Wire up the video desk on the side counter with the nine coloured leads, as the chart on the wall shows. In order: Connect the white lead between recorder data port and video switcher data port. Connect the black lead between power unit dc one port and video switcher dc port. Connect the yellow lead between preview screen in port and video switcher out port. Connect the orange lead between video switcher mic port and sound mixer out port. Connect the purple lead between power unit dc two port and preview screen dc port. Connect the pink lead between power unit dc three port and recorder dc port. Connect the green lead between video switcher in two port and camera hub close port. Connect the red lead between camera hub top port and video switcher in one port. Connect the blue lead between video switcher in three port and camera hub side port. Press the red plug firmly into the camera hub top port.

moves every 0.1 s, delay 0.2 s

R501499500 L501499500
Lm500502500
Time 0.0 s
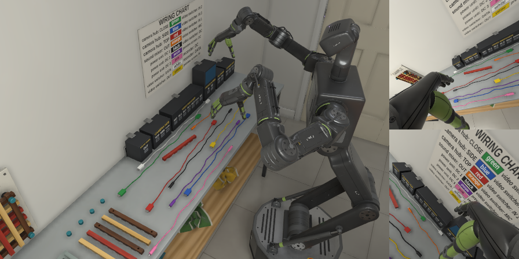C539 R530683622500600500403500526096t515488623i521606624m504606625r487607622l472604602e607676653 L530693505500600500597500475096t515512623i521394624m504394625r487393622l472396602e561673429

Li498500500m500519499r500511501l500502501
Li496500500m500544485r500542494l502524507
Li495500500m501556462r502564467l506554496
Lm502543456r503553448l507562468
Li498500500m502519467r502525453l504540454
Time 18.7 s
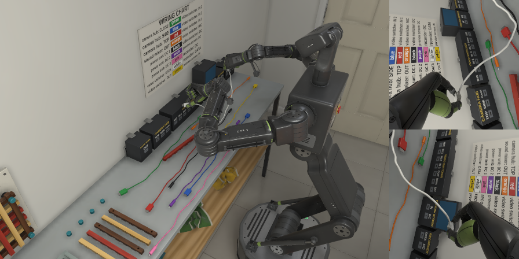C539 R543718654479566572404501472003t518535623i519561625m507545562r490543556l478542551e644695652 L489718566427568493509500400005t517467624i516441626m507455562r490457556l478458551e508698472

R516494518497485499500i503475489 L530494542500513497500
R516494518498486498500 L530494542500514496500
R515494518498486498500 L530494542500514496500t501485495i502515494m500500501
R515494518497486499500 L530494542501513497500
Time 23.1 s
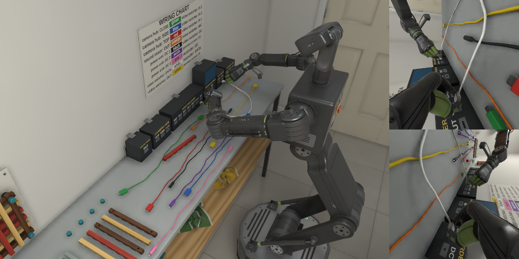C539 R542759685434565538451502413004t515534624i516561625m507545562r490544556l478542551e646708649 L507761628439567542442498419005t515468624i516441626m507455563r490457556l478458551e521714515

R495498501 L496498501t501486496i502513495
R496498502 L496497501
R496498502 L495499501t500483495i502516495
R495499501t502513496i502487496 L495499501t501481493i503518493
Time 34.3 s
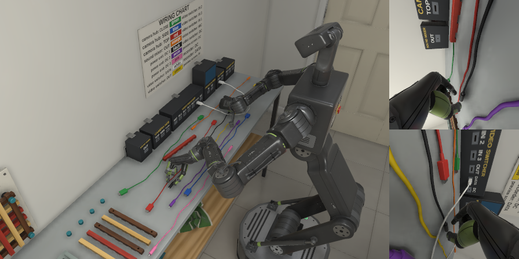C539 R544767624539559571412500548009t515530625i515564625m506543575r490540566l479539560e602723630 L471768486462560429588501453009t515470624i515436626m506457574r490459566l479461559e525715438

R502505500e496499498 L501506500
R502502500 L502502500500500500500
Lt501500500
hold
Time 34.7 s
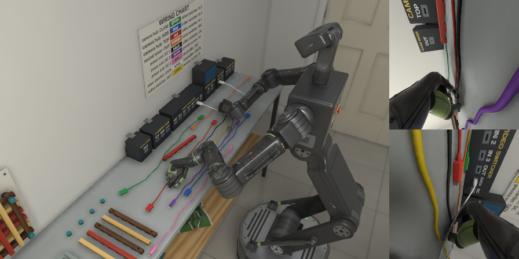C539 R545770624540556572413500549009t515530625i515564626m506543575r490540566l479539560e599722629 L471771486459556428587501451009t514471624i515436626m506457574r490459566l479461559e525716439

hold
Rt500506500i500495500 Lt501495500i501506500
L502500500
Rt501506500i501494500 Li501507500
Rt500506500i501492500 Lt501496500i501508499
Rt500505500 Lt500496500i501509499
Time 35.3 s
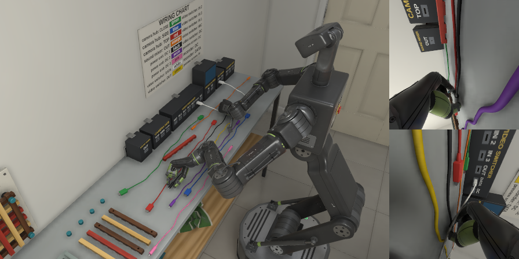C539 R544770624540556573413500549004t515534625i515563626m506543575r490540566l479539560e599722629 L471771486459556428587501451005t514467624i515438626m506457574r490459566l479461559e525716439

Rt500504500i501492499 Lt500496500i501509499
Rt501509496i502487495m500500499r500500499l500500499 Lt501496499i501508498r500500499
Rt502518492i504478491m500500497r500500497l500500497 Lt502487496i503516494m500500497r500500497l500500498
Rt503525489i505472487l501500497 Lt503479491i505524489l501500497
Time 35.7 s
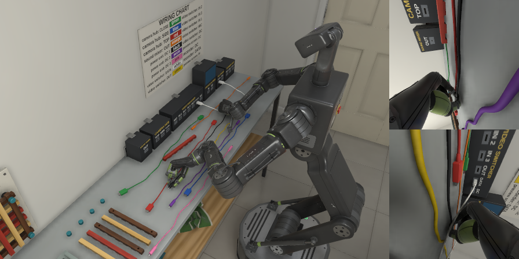C539 R544770624540556573413500548000t515537625i515561627m506543575r490540566l479539560e599722629 L471770486459556428587501451001t514465625i515441627m506457574r490459566l479461559e525716439

Rt503524490i505474488m500500497r500500497 Lt503476490i505526488m500500497r500500497
Ri505473488m500500497r500500497l501501497 Lt503475490i505527488m500500497r500500497l501499497
R502501500m500500497 Lt503476490i505526488m500500497
R502499500m500500497r500500497 L502499500m500500497r499500497l500500498
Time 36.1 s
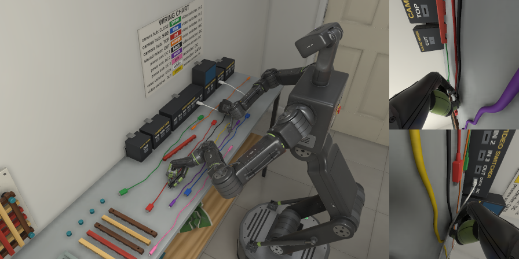C539 R544770624540556573413500549000t515538624i516559626m506543571r490540562l479539557e599722629 L471770486459556428587501451000t515464624i516443626m506457571r491459563l479461557e525716439

R503497501m500500497r500500497l500500498e499495502 L503496501m500500497r499500497l500500498
R504491504e496484506 L505490505
R505483507t502517494i503481493m500500497r500501498l500500498e495474510 L508482512t502483494i503519492m500500497r500499497l500499498
R506476509t502511496i502487495m500500497l500501498e494466512 L513475520t502489497i502514496m500500497l500499498
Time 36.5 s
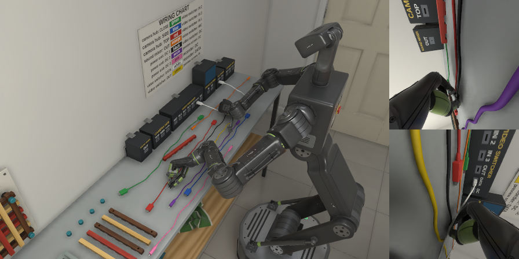C539 R545769624540556572412500548000t515538624i516559626m506544568r491540559l479540554e599719631 L472770486460556428587500451000t515464624i516443626m506456568r490460560l479460554e525716439

R506470509500501500500r499501499e495460513 L516468526m500500497r500499498
R504465504t502512496i502485495m500501497r499501499e491457507 L518463528t502487496i503515495m500499497r500499498l500499499
R499461496500500500500t501516494i502483494l500501499e487454501 L518460529499501500500t502484494i503517493l500499499
R494461488500497500500t502518493i503481493r500501499e486458496 L517460527499503500500t502481493i503519492r500499499
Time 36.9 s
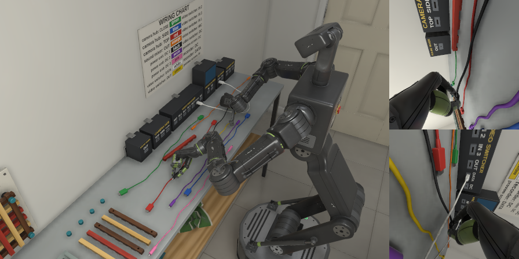C539 R547758628540556573413500548000t516537624i516559626m506544565r490541557l479541552e596702635 L477758496460557428587501451000t515465625i516443627m506456564r490459557l478459552e521716445

R491461481499494500500t502521492i504479492r500502499e487463493 L516461525500506500500t502478492i503521491r500499499
R491465479499491500500t501513496i503486495e489464492 L515465522500509500500t502481493i503518493e489488514
R493471480500489500500t500511496i501487495e491463491 L514471519500511500500t502484494i503516494e491487509
R495478484500491500500e494470492 L511478515500510500500t502488496i500513495
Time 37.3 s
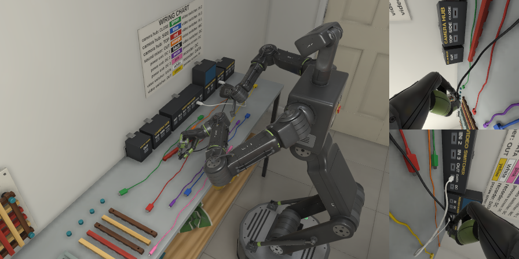C539 R544743623536556574410500544000t516537624i517559626m506545563r490542556l478542551e592688634 L483743506456556430585500447000t515465624i516444626m506455563r490458556l478458551e517714452

R497485490500494500500t501512496e496480493 L507485510500507500500
R498493495i502487496e498488496 L504493505500504500500
R500497499500499500500 L502497502
hold
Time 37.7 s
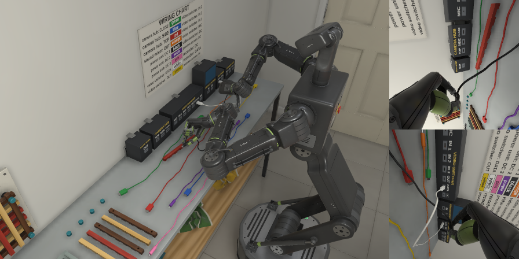C539 R541733616526556579405500531000t516537624i516559626m506545563r490543556l478542551e589674630 L487733513446556437576500435001t515465624i517443626m506455563r490457556l478458551e515710455

hold
hold
hold
B500498500
